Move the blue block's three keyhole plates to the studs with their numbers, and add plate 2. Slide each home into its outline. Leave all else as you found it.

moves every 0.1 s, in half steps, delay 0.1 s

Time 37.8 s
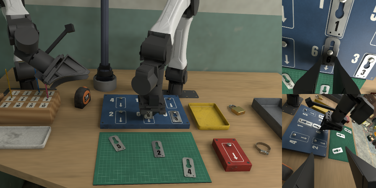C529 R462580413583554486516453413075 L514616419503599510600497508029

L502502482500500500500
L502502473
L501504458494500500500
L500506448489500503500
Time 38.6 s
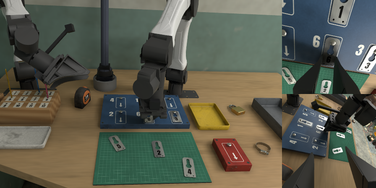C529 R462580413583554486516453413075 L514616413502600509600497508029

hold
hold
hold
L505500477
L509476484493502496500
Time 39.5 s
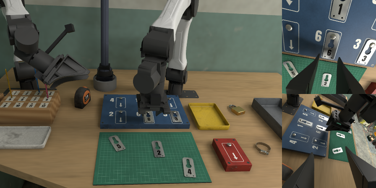C529 R462580413583554486516453413075 L515610410503600509600497508043

L525510395503498497500
L523514400503498497500
L521512412
L519520428
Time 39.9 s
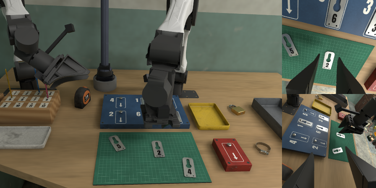C529 R462580413583554486516453413075 L518609390502600509599497511043

L517530445503500499500
L515540467
L509540484
L506528494501500498500
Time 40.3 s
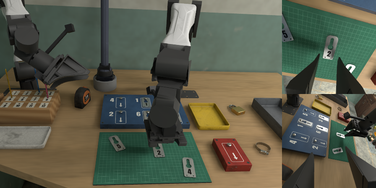C529 R462580413583554486516453413075 L520613379502600509599497511043

L505520497
hold
L506514500
L506516500
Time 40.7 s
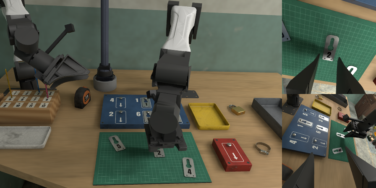C529 R462580413583554486516453413075 L520615378502600509599497512043

L506530500501498498500
L508546501501494496500
L508546502
L506534500503496499500
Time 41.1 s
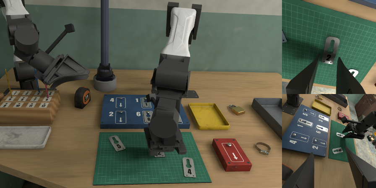C529 R462580413583554486516453413075 L520619379503600509599496513043

hold
hold
L507518498501498498478
hold
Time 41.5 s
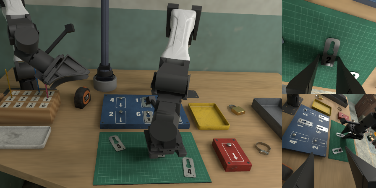C529 R462580413583554486516453413075 L520620379502600509599496513043

hold
hold
L508504501
L508478501499498497500
L508454501497500497500
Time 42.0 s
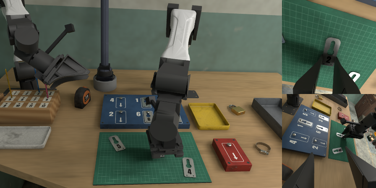C529 R462580413583554486516453413075 L520620379502600509599497513029

L508436494
L508432488
hold
hold
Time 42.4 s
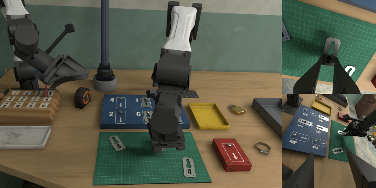C529 R462580413583554486516453413075 L520614379503599510599496513029

hold
L493462517496500499500
L475454538498500499500
L454462559498500499500
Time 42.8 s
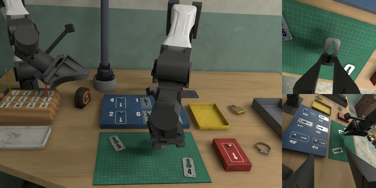C529 R462580413583554486516453413075 L519611380503600509599496513029

L435480574497502501500
L429492585
L431494585497502501500
L436492584498502499500
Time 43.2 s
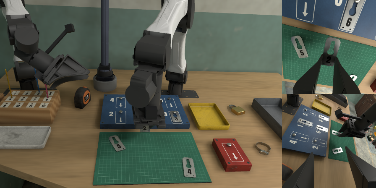C529 R462580413583554486516453413075 L507609394503600509599496512029

L439490579496502501500
L441490574496502501500
L444494570
L454502559
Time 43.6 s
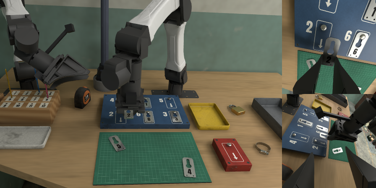C529 R462580413583554486516453413075 L496609409504600507599495509029

L467512546498498499500
L480522529501498498500
L490526518503500499500
L495520509
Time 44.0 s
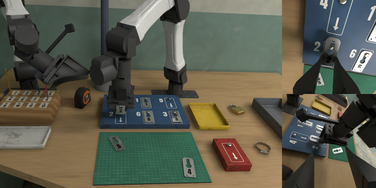C529 R462580413583554486516453413075 L491612416505600508599494509029

hold
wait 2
L499510504503502499500
L501512503503504497500
L503516503
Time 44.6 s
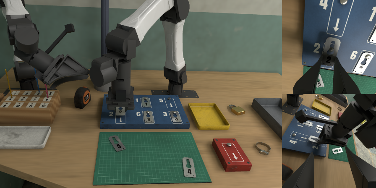C529 R462580413583554486516453413075 L491613417505600508599494509029

L502518501
L502522501
L500526500
hold
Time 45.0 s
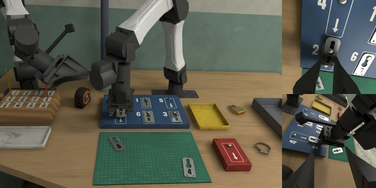C529 R462580413583554486516453413075 L491615417506599509599493508029

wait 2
L501502496497498501500
L499496491496494505500
L499496489499496504500
L504498487502498501500
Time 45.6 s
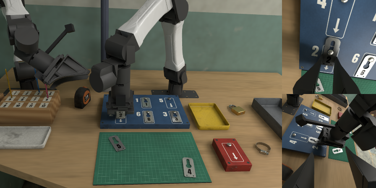C529 R462580413583554486516453413075 L491616416506599509599494509029

L502500482
L498502472499500502500
L499502456493500502500
L498502441487500502500
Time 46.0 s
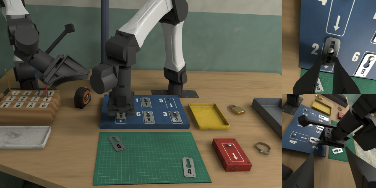C529 R462580413583554486516453413075 L491616415506599511599493510029

L499504437482498503500
hold
L499502456485500501490
hold
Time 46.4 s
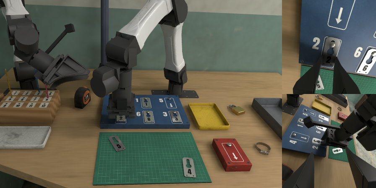C529 R462580413583554486516453413075 L491616412504599510599495511029

hold
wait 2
L499504470489500501521
hold
hold
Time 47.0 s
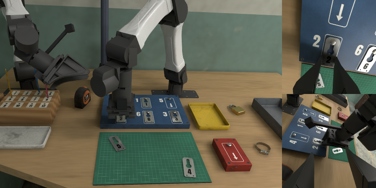C529 R462580413583554486516453413075 L491616411505599509599494510033

L498504474489502501500
L499488483
L503458497498502499500
L510428507500500500500
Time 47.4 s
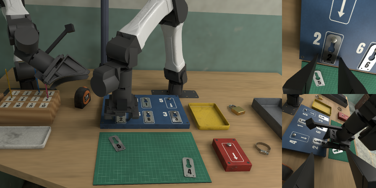C529 R462580413583554486516453413075 L491616410504600507599495510050

L514410515
L521408521
L526420525
L527432527
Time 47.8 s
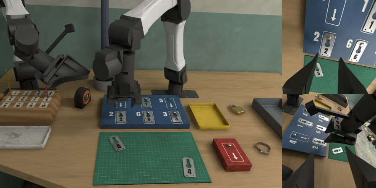C529 R462580413583554486516453413075 L494603413505600508599494511050

L526444525
L519456519
L512472510
hold
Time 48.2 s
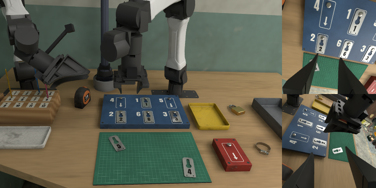C529 R462580413583554486516453413075 L498594418505600508599494511050

hold
L525490495497502501493
L550494495
L578494498497500501500
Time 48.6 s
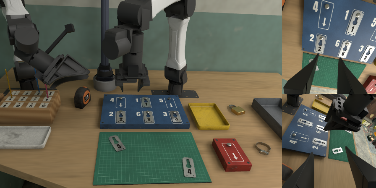C529 R462580413583554486516453413075 L499593418505600508599495510043

L594496500499502502500
L602500497
L600506494499502502500
L601512492499502502500
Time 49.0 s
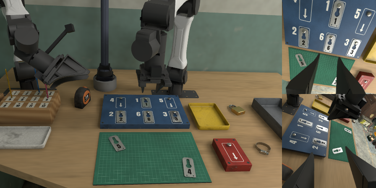C529 R462580413583554486516453413075 L515593417503600508599496510043

L595522490499504504500
L580548494501504503500
L558572495
L534576500502502501500
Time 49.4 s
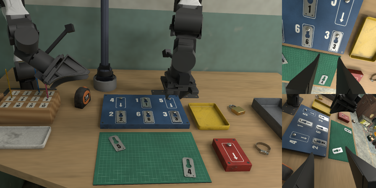C529 R462580413583554486516453413075 L533598415501600509600498509043

L515570500
L508558501
L506544502
L504526501
